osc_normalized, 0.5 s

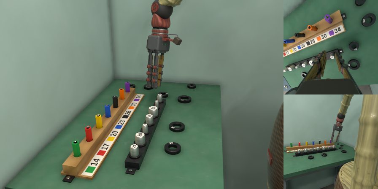R 620 -151 902, 5 22 -97, -34 -92 -22, 34. Camera 419 789 1268, 24 -88 -40, -97 -25 -3

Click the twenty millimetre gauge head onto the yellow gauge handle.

[-0.089, 0.039, -0.030, -0.287, 0.004, 0.440, 0.48]
